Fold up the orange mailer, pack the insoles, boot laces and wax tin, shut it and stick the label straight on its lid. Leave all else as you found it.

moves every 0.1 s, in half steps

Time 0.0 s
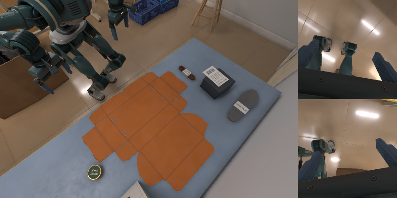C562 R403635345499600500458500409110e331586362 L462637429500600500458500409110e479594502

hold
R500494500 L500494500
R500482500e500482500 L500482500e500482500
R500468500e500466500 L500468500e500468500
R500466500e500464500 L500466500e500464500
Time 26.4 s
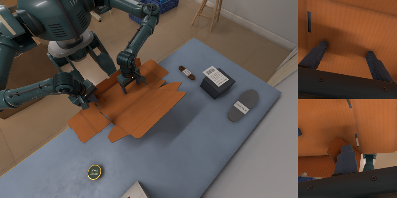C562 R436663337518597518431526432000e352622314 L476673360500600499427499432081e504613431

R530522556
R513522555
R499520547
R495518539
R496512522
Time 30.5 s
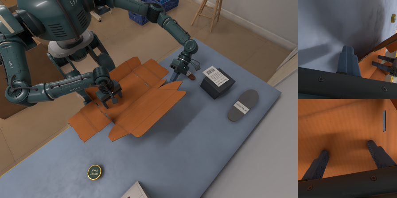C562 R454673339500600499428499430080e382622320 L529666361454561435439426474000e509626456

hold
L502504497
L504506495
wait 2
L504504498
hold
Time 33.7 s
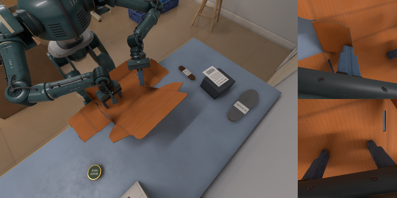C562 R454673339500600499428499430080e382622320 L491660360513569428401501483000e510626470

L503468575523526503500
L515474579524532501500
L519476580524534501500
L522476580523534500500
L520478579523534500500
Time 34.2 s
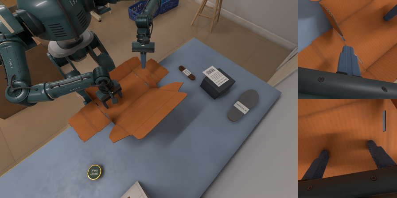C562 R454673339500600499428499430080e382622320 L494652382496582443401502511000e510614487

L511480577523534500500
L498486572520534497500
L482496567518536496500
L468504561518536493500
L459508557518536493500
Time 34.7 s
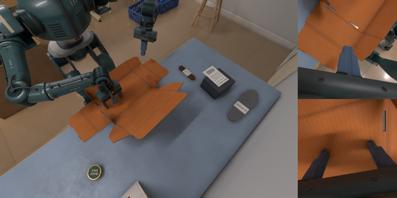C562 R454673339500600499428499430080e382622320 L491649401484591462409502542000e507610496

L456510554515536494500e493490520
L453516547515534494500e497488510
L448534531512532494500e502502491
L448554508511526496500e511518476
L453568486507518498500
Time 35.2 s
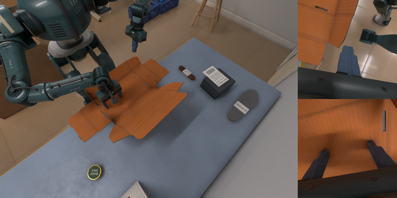C562 R454673339500600499428499430080e382622320 L477656412481596478426501567000e507610496

L462570474504512498500
L482560471504508498500
L506538472503504500500
L537506475
L556480473500500500500
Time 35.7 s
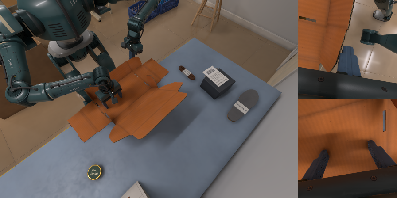C562 R454673339500600499428499430080e382622320 L475668405481596482430500572000e509616487

L555470461
L541472446
L526478434
L509486429
L493496427e507500425
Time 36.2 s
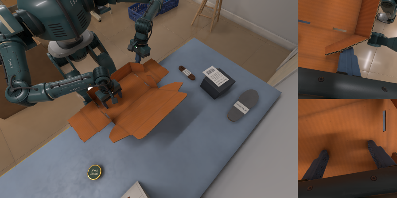C562 R454673339500600499428499430080e382622320 L483661391481596482430500572000e512615474

L478504430
L462512441
L450520457
L447526474
L450526489
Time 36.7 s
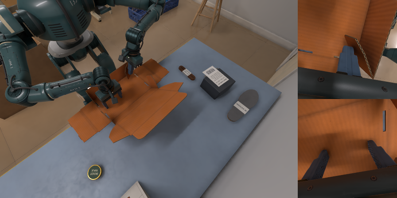C562 R454673339500600499428499430080e382622320 L473664378481597482430500572000e511618458

L460524500
L469520504
L486512502
hold
L501504498
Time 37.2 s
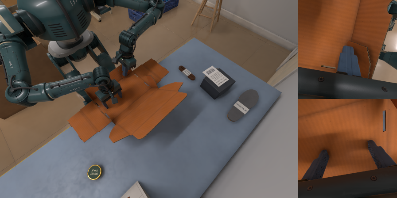C562 R454673339500600499428499430080e382622320 L466667379481597482430500572000e511620456

hold
hold
hold
L504494501499500502500
L510472507496500505500
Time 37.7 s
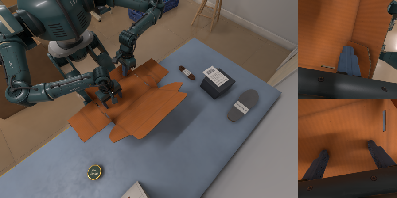C562 R454673339500600499428499430080e382622320 L466667379481596481430500572000e511620457

L517450508492500507511
L524442501487500513500
L530444490483500519525
L535452481479502524500
L537460475479502524521e500496536
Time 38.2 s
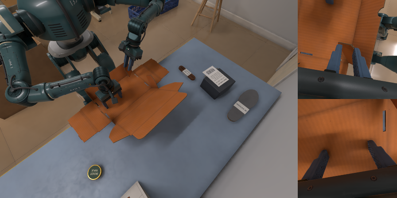C562 R454673339500600499428499430080e382622320 L471653380471591471430501572023e512617467

L536462472479500524500
L535464474479500524520
L535472477478498526500
L537482475479498527520
L535492477480498530500
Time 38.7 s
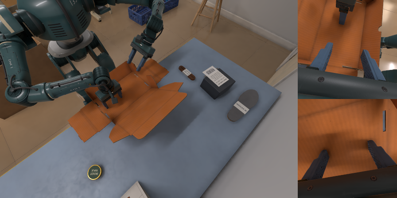C562 R454673339500600499428499430080e382622320 L481643373449572452430499572062e511619473

L533500477480498530520
L533504480481498531500
L531506479481498531519
L534506478481496531500
L534506478481496531519
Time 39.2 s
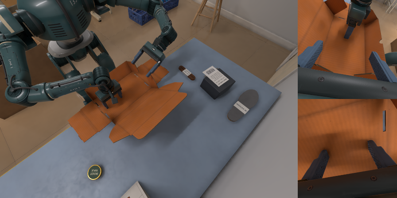C562 R454673339500600499428499430080e382622320 L490643368434545440430492571095e509628473

L533506480483498532500
L531506483484498528500
hold
L506504495
hold
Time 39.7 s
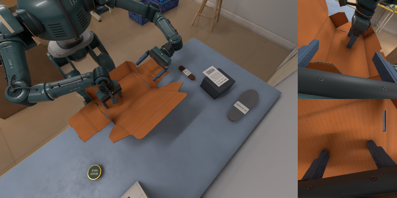C562 R454673339500600499428499430080e382622320 L495643365428525435431487571110e507634470

L502504497502500501500
hold
L501512498500500500500
L497532500498500499500e497506508
L488542506e496508515
L476528515
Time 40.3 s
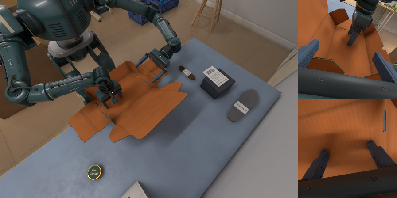C562 R454673339500600499428499430080e382622320 L494648365428525435431488571110e506635471

L467514523500500497500
L464516528505502491500
L468522526509502489500
L477526517509502489500
L488526509506502489491
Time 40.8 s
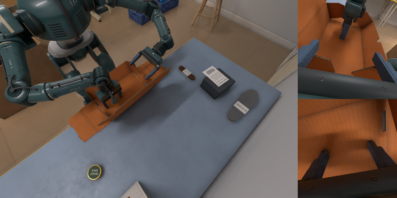C562 R454673339500600499428499430080e382622320 L486651372430532436431492572110e506634480

L501524498502500491500
L508526493499502492477
L509528492496502489500
L507528490493500487481
L507530490491500485500
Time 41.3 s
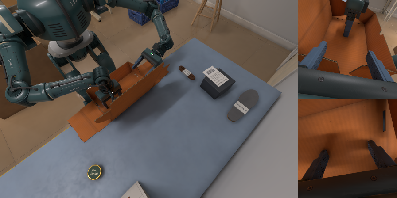C562 R454673339500600499428499430080e382622320 L487653370433535434430501572075e506635479

R497522500 L506532492491500483482
R498486503 L505534494490500480500
R496446505502502501495 L505532496491500483484
R498410503
R494412501501500498482 L504522498
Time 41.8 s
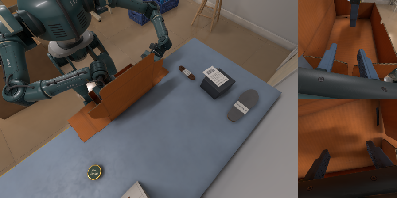C562 R453662339500600500428500431075e382618319 L488656369438537431432518571042e505636481

R493436500
R490458497500502500478
R488472496
R489476494500500500479e488482493
R489478494e486472492
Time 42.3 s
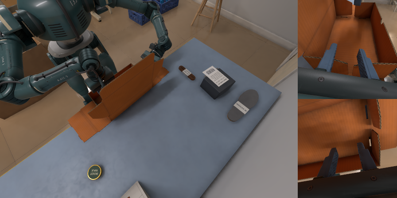C562 R450650339501600500428500431036e380612318 L488656369438537431432518571042e505636481

R486480495502500501478e488476493
R483480492e485488493
R477480487504500498480e475494491
R463482482506500495500e448496483
R448490473510500490500
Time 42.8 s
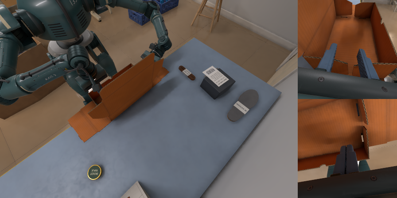C562 R444644337503600502428503431000e373608315 L488656369438537431432518571042e505636481

R429502461515500484500
R415510453520500480500
R408512449521500479500
R411516449519500479500
R413526449517502478500
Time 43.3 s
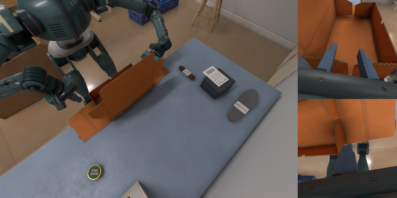C562 R421645325521596518431528434000e338614313 L488656369438537431432518571042e505636481

R419540448512504474500
R426554448506508469500
R435568450503512467500
R441576452498514466500
R449578455497514468500
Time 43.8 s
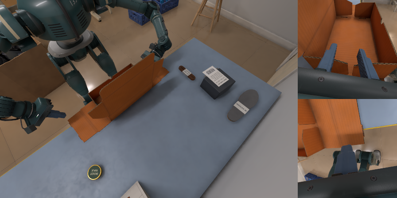C562 R402660313549585520437551441000e305611327 L488656369438537431432518571042e505636481

R464576465498510473500
R482574474500508480500
R498572483503504490500
R505558491504502495500
R505532496
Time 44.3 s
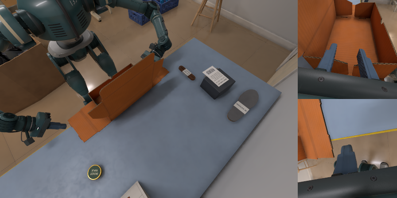C562 R397679307564575518443561445000e301611330 L488656369438537431432518571042e505636481

hold
R503502500
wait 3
R503500500
hold
hold
